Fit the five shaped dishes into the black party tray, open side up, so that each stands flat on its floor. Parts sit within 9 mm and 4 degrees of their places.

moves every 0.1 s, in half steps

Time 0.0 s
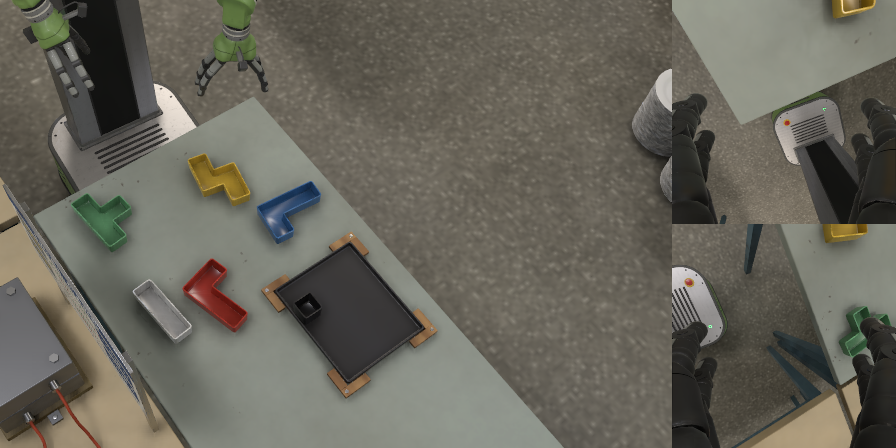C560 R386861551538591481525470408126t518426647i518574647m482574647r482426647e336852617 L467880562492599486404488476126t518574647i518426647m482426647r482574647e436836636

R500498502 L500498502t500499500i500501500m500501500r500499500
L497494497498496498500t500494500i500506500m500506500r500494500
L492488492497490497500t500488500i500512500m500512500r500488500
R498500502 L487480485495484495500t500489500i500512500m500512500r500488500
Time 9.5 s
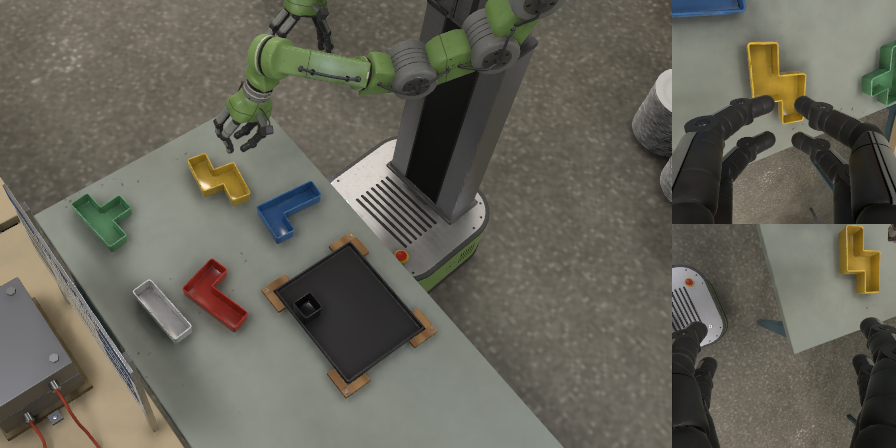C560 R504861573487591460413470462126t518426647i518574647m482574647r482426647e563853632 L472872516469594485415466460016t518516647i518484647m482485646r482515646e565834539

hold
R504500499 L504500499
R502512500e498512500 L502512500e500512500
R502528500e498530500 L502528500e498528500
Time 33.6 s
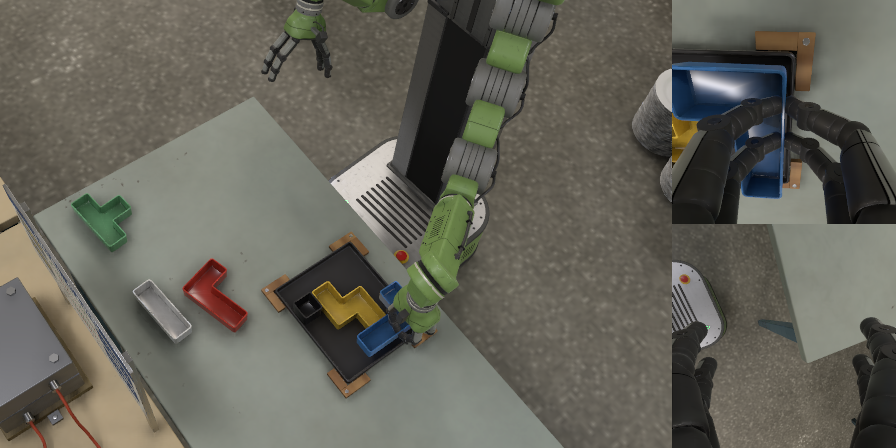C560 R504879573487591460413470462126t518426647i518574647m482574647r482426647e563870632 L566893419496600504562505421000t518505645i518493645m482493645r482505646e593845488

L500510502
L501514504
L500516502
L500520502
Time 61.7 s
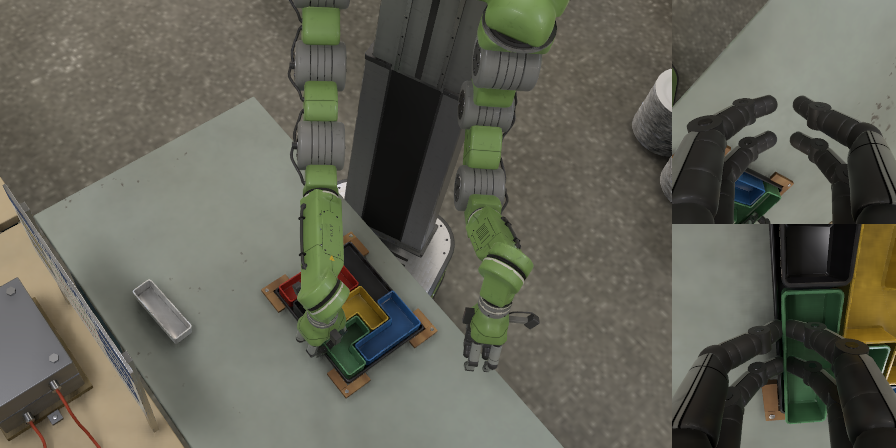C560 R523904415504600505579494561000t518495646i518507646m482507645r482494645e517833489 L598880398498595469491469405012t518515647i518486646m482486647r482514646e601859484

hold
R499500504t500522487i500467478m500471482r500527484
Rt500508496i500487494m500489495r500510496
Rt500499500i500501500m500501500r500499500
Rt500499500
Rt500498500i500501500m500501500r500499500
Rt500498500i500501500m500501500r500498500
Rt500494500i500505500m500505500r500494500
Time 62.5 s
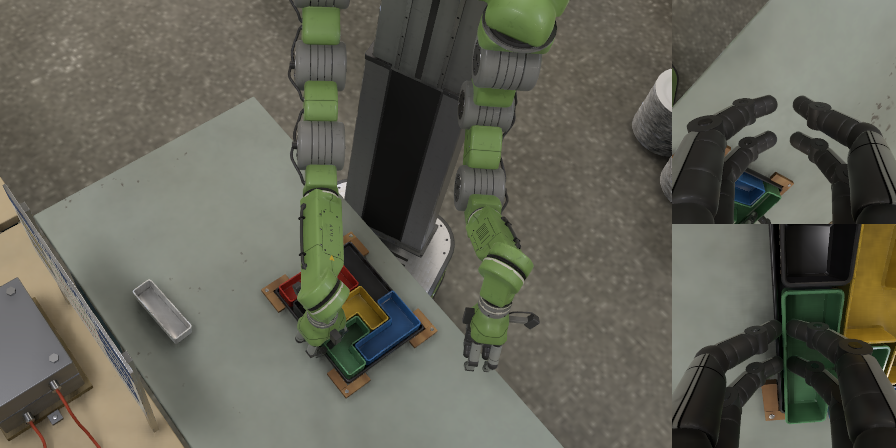C560 R523904414504600505579494561002t518491646i518509647m482509646r482492646e517833488 L598880398498595469491469405012t518515647i518486646m482486647r482514646e601859484

Rt500494500i500507499m500507500r500492500
Rt500495500i500506500r500491501
Ri500503500m500503500
R499496504r500498501
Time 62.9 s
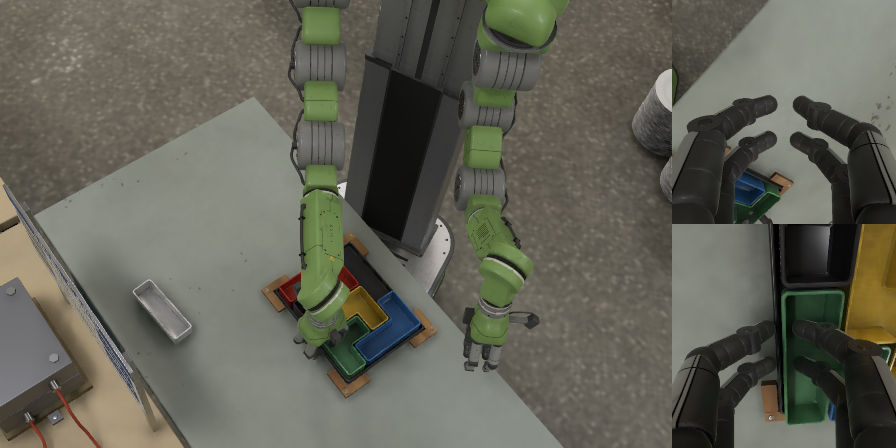C560 R523904415504600505579494561014t518485646i518515646m482516646r482484646e517834489 L598880398498595469491469405012t518515647i518486646m482486647r482514646e601859484

R499488504r500501500
R499478504
R499466504r500501500
R497460505
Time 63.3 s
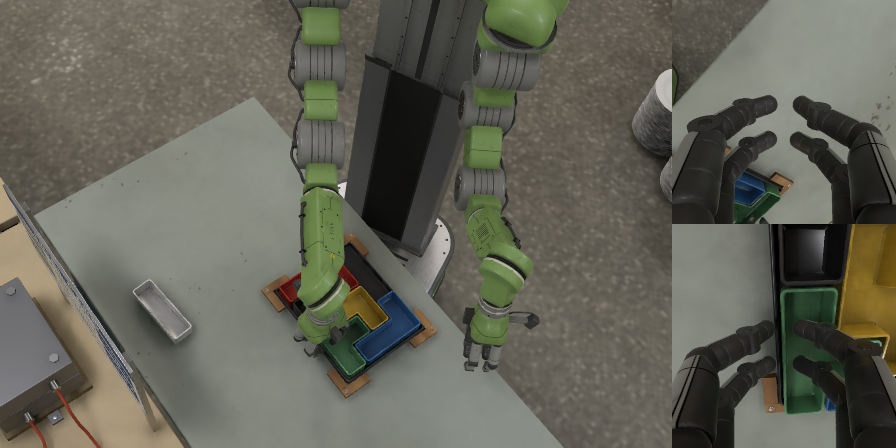C560 R522900415504600505579494561014t518485646i518515646m482516646r482484646e517833489 L598880398498595469491469405012t518515647i518486646m482486647r482514646e601859484

R488462506494500501500
R475468511487498503500
R455476517478498505500
R438480521470498506500
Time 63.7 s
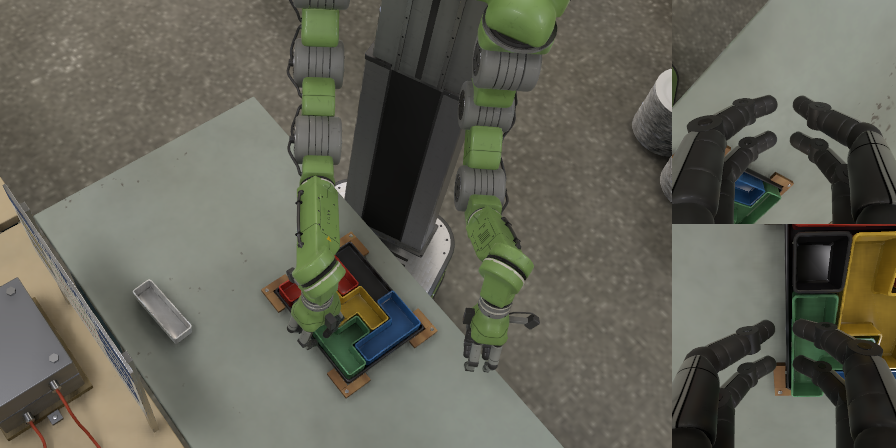C560 R517893416501600495578502562014t518485646i518515646m482516646r482484646e515839496 L598880398498595469491469405012t518515647i518486646m482486647r482514646e601859484

R418486527465498509500
R403490529465498509500
R395492529473498508500
R393494527481498510500
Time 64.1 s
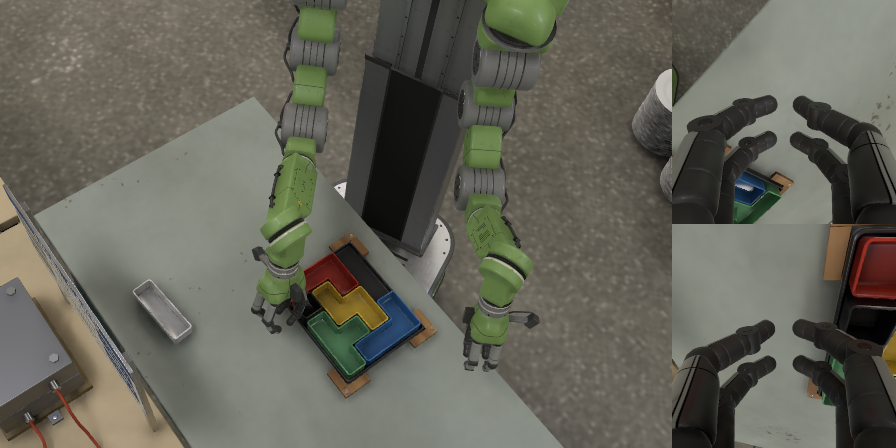C560 R497890421496596471576521561014t518485646i518515646m482516646r482484646e509852513 L598880398498595469491469405012t518515647i518486646m482486647r482514646e601859484

R396498526490498510500
R396500526498498510500
R396502526506498512500
R396502526509500512500
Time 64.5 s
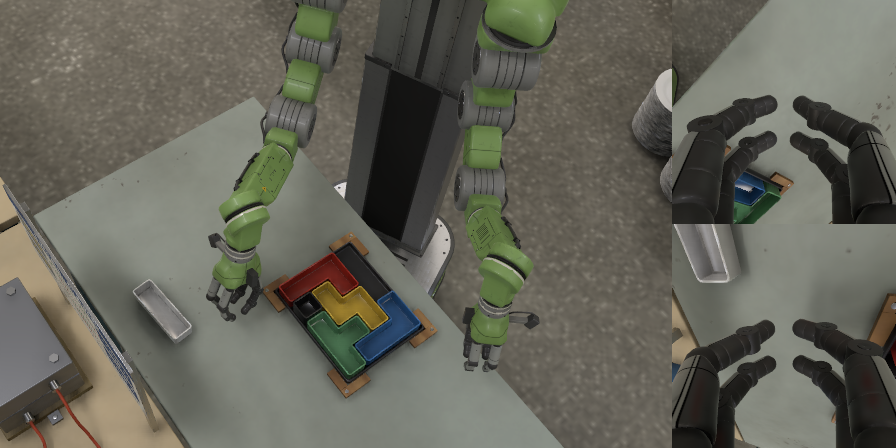C560 R474890426490594468573529562014t518485646i518515646m482516646r482484646e501853517 L598880398498595469491469405012t518515647i518486646m482486647r482514646e601859484

R396506526511500513500
R400508526511500515500
R411508523507500514500
R428506519505500513500
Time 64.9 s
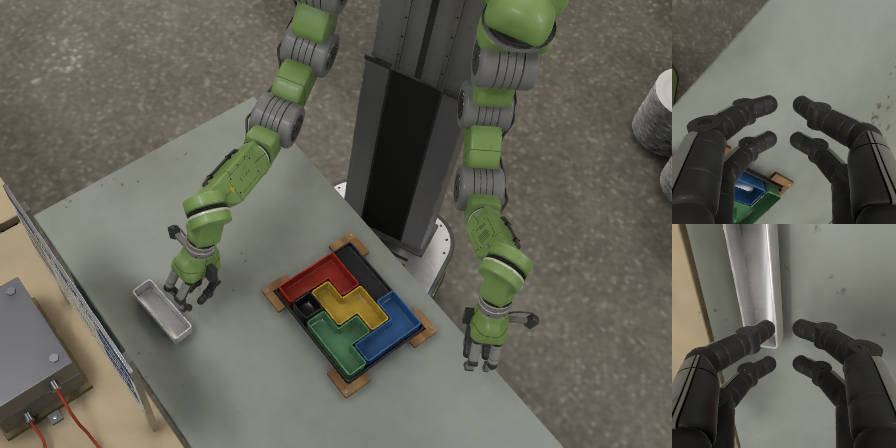C560 R452892432481595475570531564014t518485646i518515646m482516646r482484646e494851516 L598880398498595469491469405012t518515647i518486646m482486647r482514646e601859484

R447504515501500513500
R465502510500500508500
R484500507
R495498503
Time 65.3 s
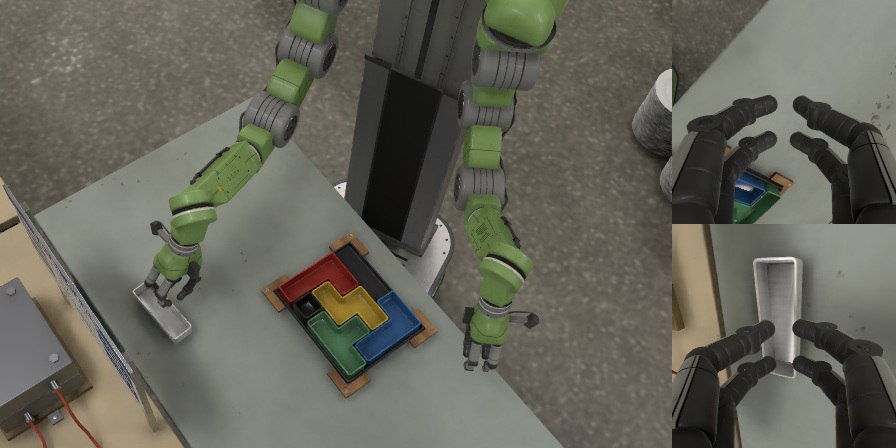C560 R443893434476594477568534565014t518485646i518515646m482516646r482484646e492851516 L598880398498595469491469405012t518515647i518486646m482486647r482514646e601859484

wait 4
R502498502
hold
hold
R502510500500500502500
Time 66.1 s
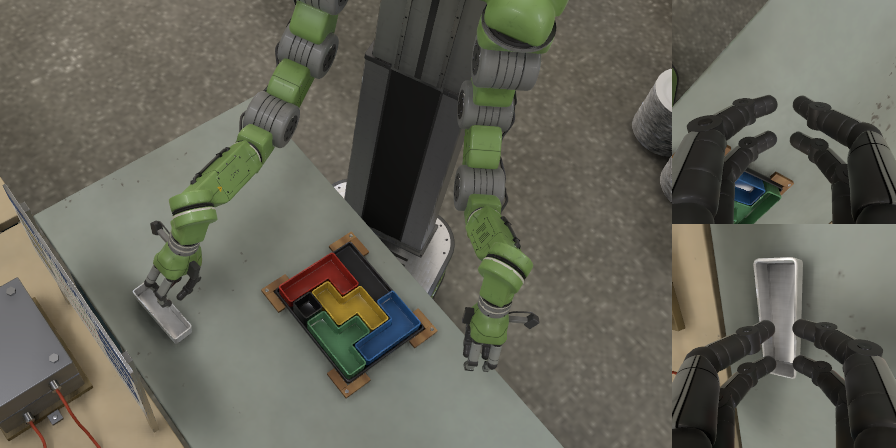C560 R443893434475594477568534564014t518485646i518515646m482516646r482484646e492851516 L598880398498595469491469405012t518515647i518486646m482486647r482514646e601859484

R502522500
R502532500
R502536500
R502534502
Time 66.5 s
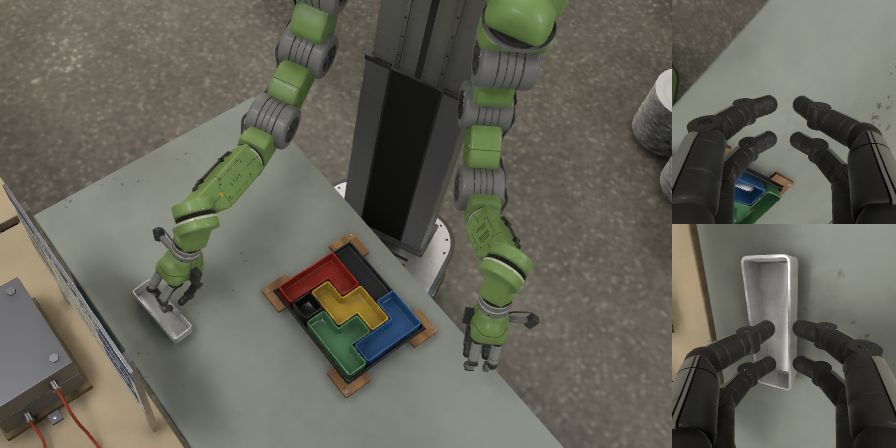C560 R444900433475594477568535564014t518485646i518515646m482516646r482484646e493853517 L598880398498595469491469405012t518515647i518486646m482486647r482514646e601859484

R501528504
R500520502
R502512502
R502504502
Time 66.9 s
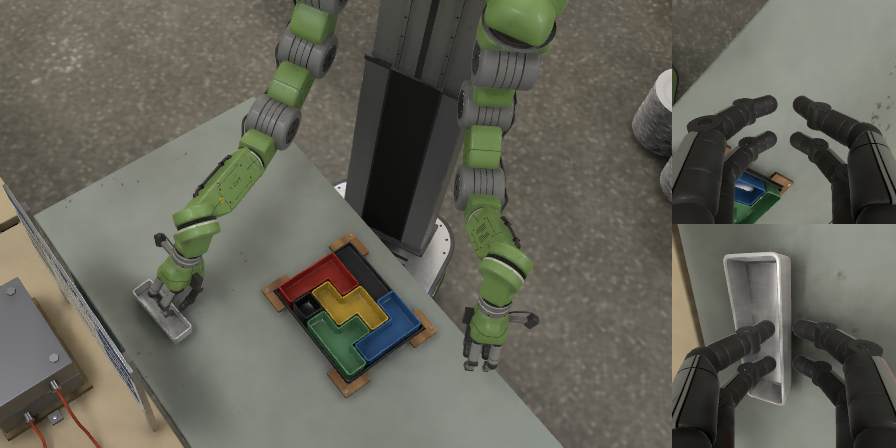C560 R444905433475594477568535564014t518485646i518515646m482516646r482484646e493855517 L598880398498595469491469405012t518515647i518486646m482486647r482514646e601859484

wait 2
Rt500502500i500498500m500498500r500502500
Rt500505500i500495500m500496500r500504500
Rr500504500
Rt500505500i500495500m500496500r500504500
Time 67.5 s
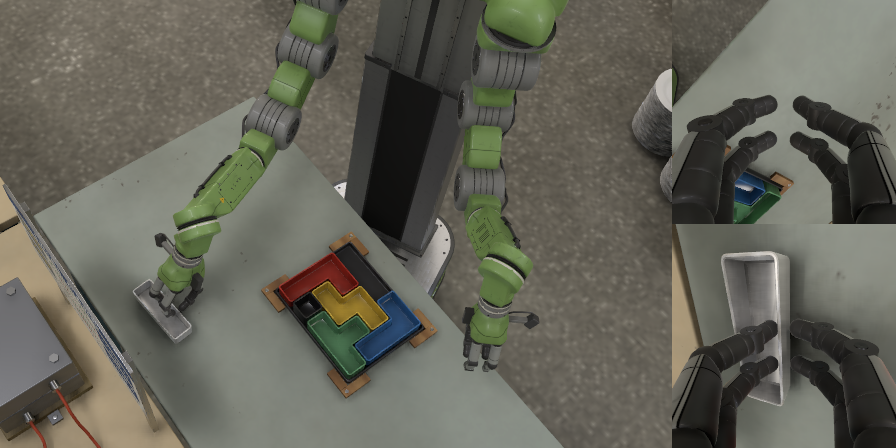C560 R444905433475594476568535564007t518489646i518512647m482513646r482487646e493855517 L598880398498595469491469405012t518515647i518486646m482486647r482514646e601859484

Rt500505500i500495500m500496500r500505500
Rt500505500i500495500
Rt500499500i500495500m500496500r500505500
Rt500499500i500500499m500496501r500505500
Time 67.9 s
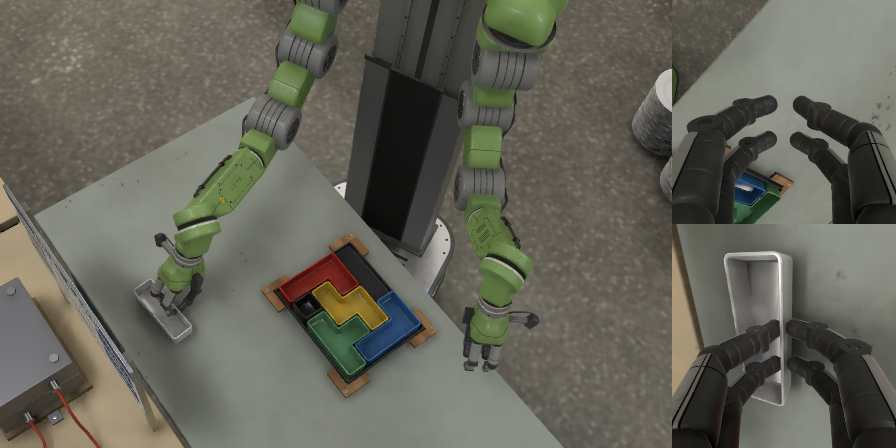C560 R444905433474594476568535564001t518492647i518509647m482509646r482491647e493855517 L598880398498595469491469405012t518515647i518486646m482486647r482514646e601859484

R500500502i500500499m500496500r500500499
Rt500507497i500491496m500494497r500508496
Rt500518491i500475487m500478487r500524486 L500498502
Rt500527484i500463476m500466476r500537475
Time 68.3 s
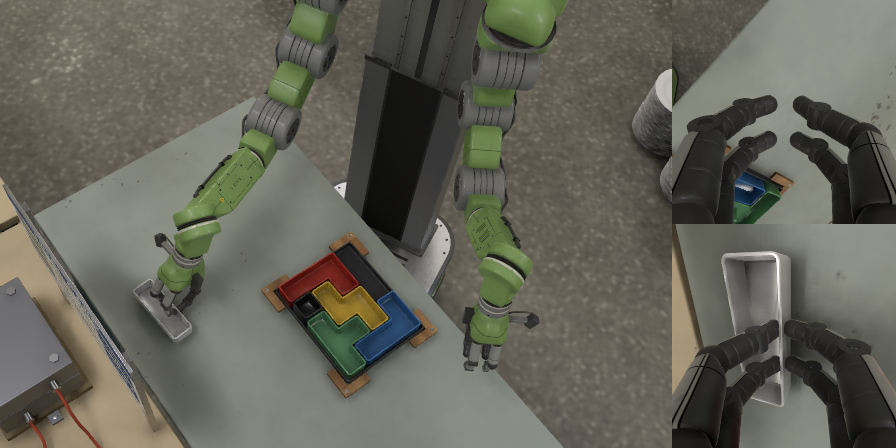C560 R444905433475594477568535564000t518492646i518507646m482507646r482492646e493855517 L598880398498595469491469405012t518515647i518486646m482486647r482514646e601859484

Rt500529481i500461471m500463472r500540471
Rt500528482i500462472m500463473r500538472
R500496502i500462472r500538473
R500486502500500498500m500464474
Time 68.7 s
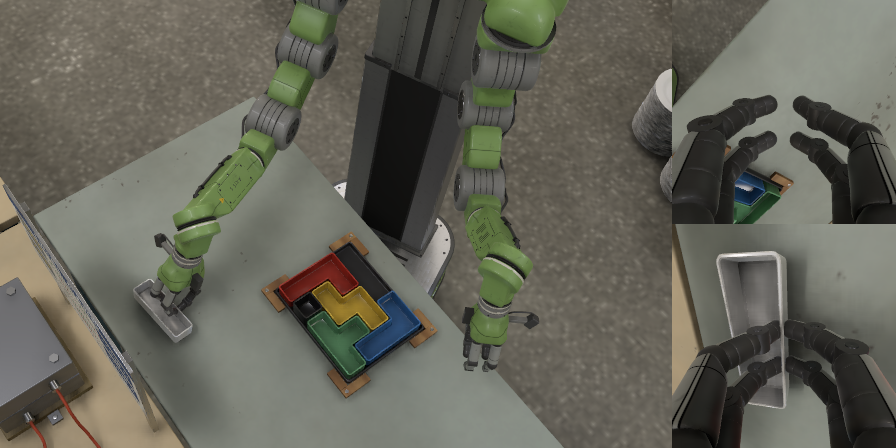C560 R444905433475594477568535564000t518494646i518506645m482506645r482494645e493855517 L598880398498595469491469405012t518515647i518486646m482486647r482514646e601859484

R502472502503500497500
R511454505503500497500
R525444508503502497500
R544446514505502497500
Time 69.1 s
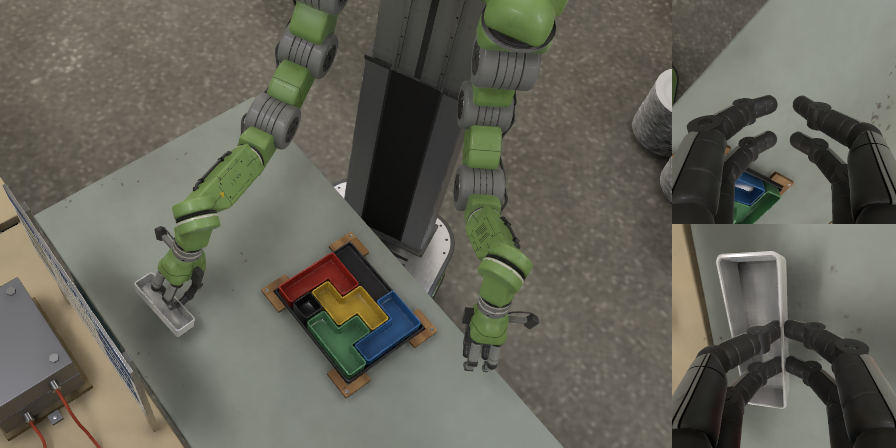C560 R446896434477595478569532565000t518494646i518506645m482506645r482494645e493852516 L598880398498595469491469405012t518515647i518486646m482486647r482514646e601859484

R563456519505502495500
R585470523503502495500
R601482527505502495500
R608490531505502495500
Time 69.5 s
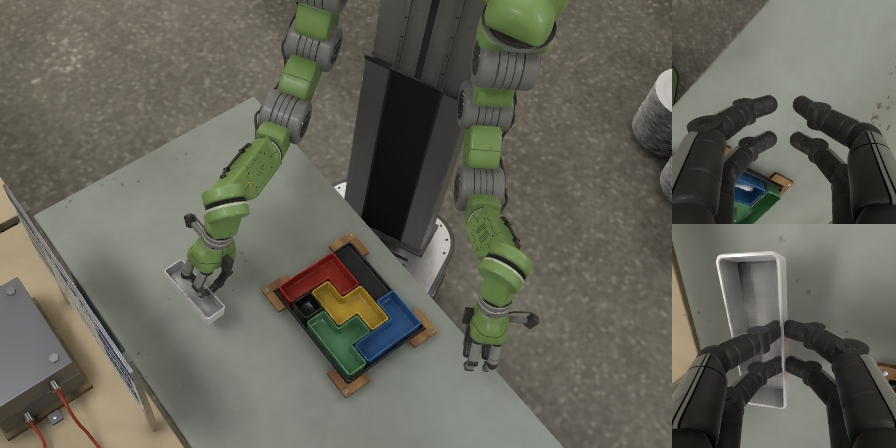C560 R464890438480596481571528564000t518494646i518506645m482506645r482494645e500853520 L598880398498595469491469405012t518515647i518486646m482486647r482514646e601859484

R610494531505504495500
R610496531
R608498529502502498500
R610500529500502498500e537500529 Le500502498
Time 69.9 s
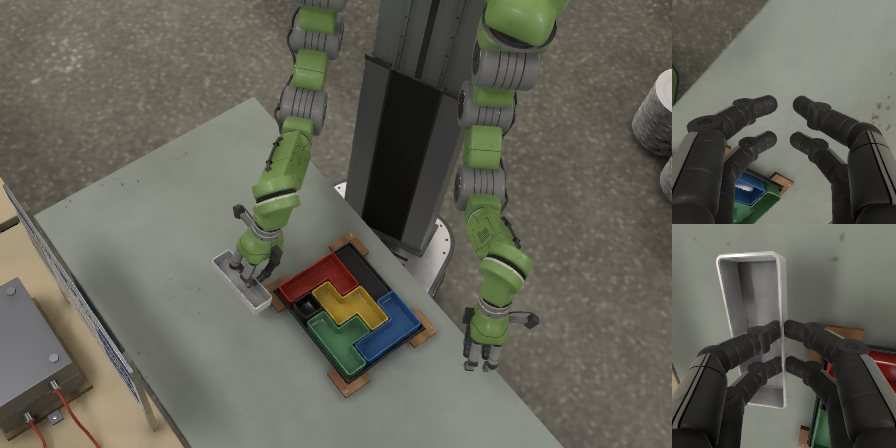C560 R488889444481597483573525563000t518494646i518506645m482506645r482494645e510855526 L598880398498595469491469405012t518515647i518486646m482486647r482514646e601859484

R610500531500502498500
R610500531500502498500
R608502531502504498500
R608502531i500461471r500537473
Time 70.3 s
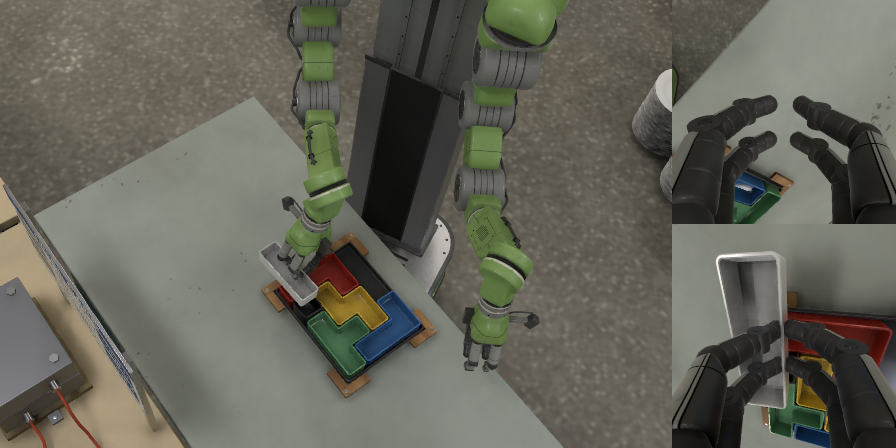C560 R512889450481597484575525562000t518494646i518506645m482506645r482494645e517855532 L598880398498595469491469405012t518515647i518486646m482486647r482514646e601860484

R608504531500502500500
R608506531500502500500
R606506530500504498500
R592506527
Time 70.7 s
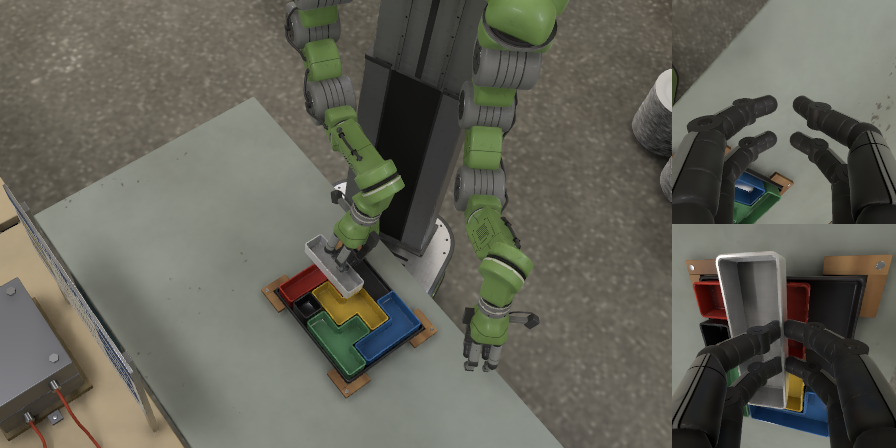C560 R536890456480597484576525560000t518494646i518506645m482506645r482494645e524856534 L598880398498595469491469405012t518515647i518486646m482486647r482514646e601860484

R575506523
R556504517
R536502512
R517502508500502500500
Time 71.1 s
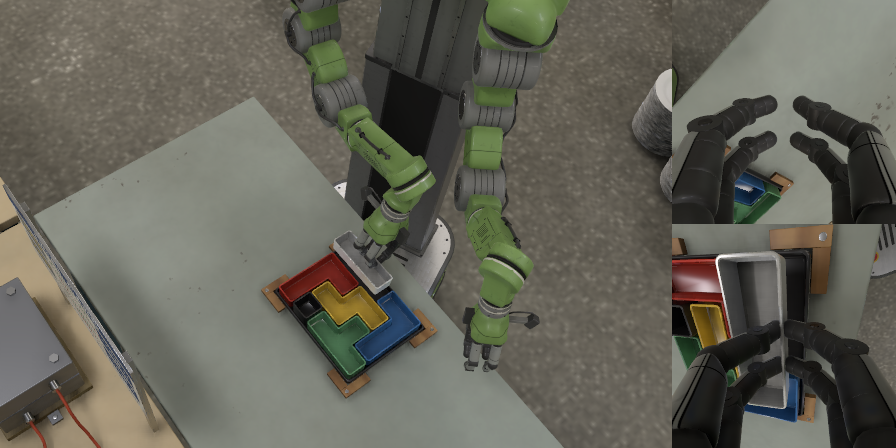C560 R549891459480597485576525560000t518494646i518506645m482506645r482494645e528856534 L598880398498595469491469405012t518515647i518486646m482486647r482514646e601860484

hold
R500498502500500498500
hold
hold
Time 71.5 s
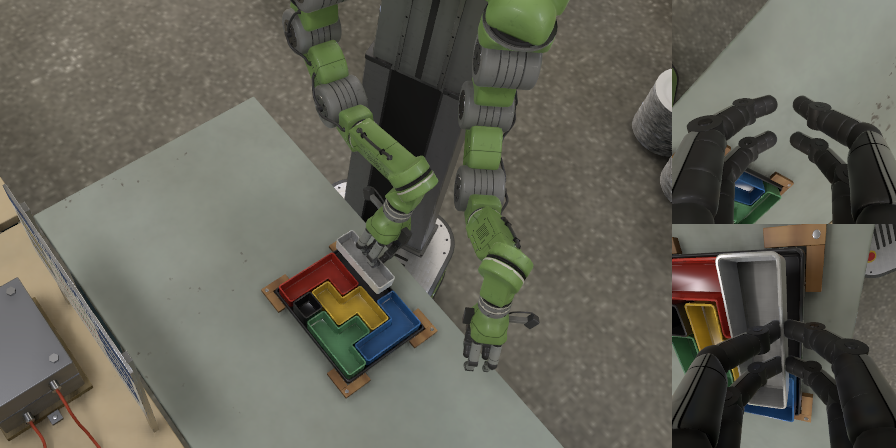C560 R550892459481597485577524559000t518494646i518506645m482506645r482494645e528856534 L598880398498595469491469405012t518515647i518486646m482486647r482514646e601860484

hold
Ri500461470m500465475r500537474
hold
R497498503
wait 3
R500502502
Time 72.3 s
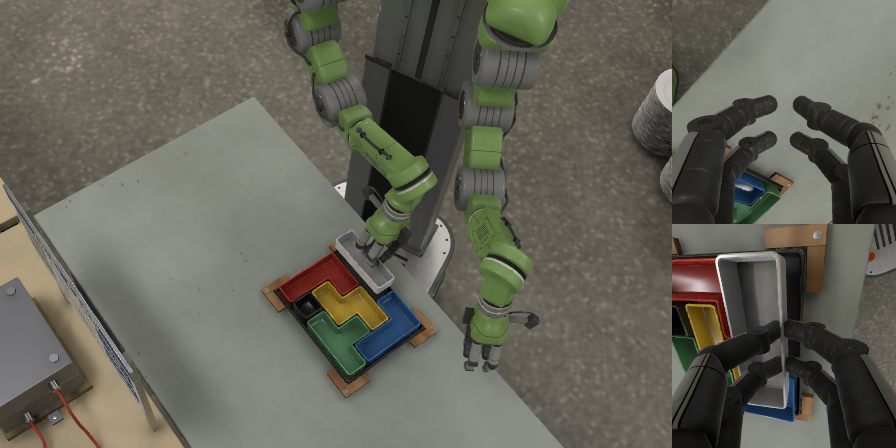C560 R549891459481597485577524559000t518494646i518506645m482506645r482494645e528856534 L598880398498595469491469405012t518515647i518486646m482486647r482514646e601860484

R499504504502502498500
R499506504
R500510502502500498500
R500514502
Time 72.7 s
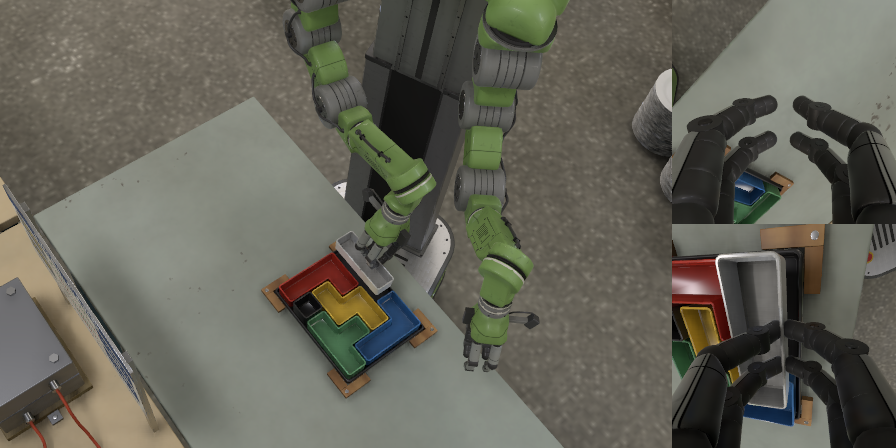C560 R549893460481597487577523559000t518494646i518506645m482506645r482494645e528856534 L598880398498595469491469405012t518515647i518486646m482486647r482514646e601860484

R499516504
R499518504
R499522504
R500524502
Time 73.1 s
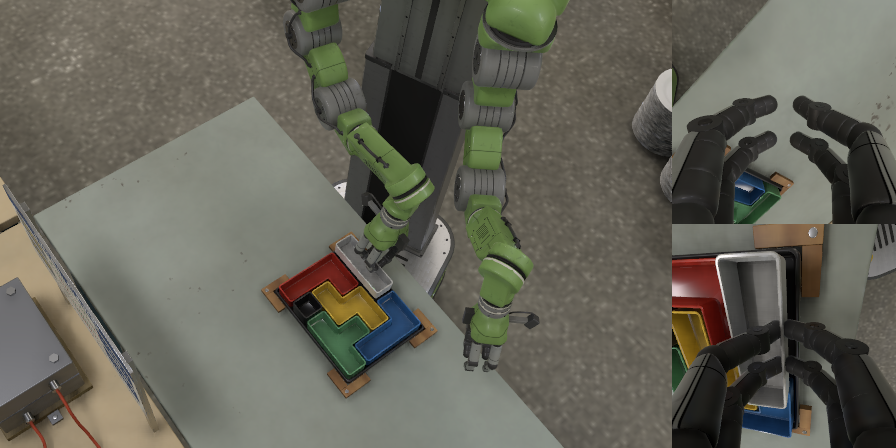C560 R549898460482597487577522559000t518494646i518506645m482506645r482494645e528858534 L598880398498595469491469405012t518515647i518486646m482486647r482514646e601860484

R500524502
R498520502
R499518504
R499512504
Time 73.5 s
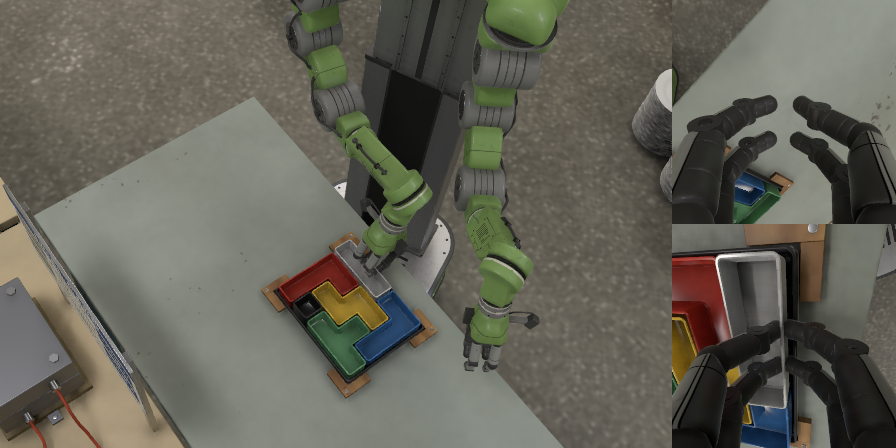C560 R549903459482597487577522559000t518494646i518506645m482506645r482494645e527861535 L598880398498595469491469405012t518515647i518486646m482486647r482514646e601860484

R499508504
hold
R500500502i500460469m500465476
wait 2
Rt500522487i500468478m500472483r500529482
Rt500508496i500488494m500490495r500511495
Rt500499500i500501500m500501500r500499500
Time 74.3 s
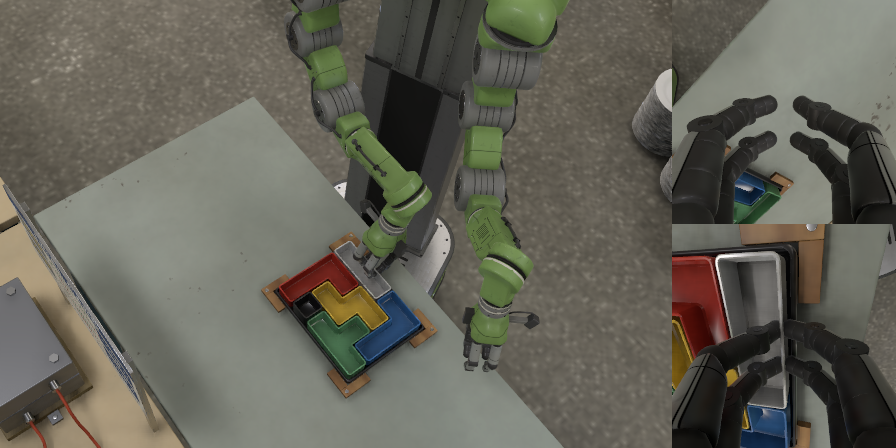C560 R549904460482597487577522559000t518493646i518506646m482507645r482494646e527861535 L598880398498595469491469405012t518515647i518486646m482486647r482514646e601860484

Rt500499500m500501500
Rt500498500i500501500m500501500r500499500
Rt500498500i500502500m500502500r500499500
Rt500496499i500505500m500505500r500496499
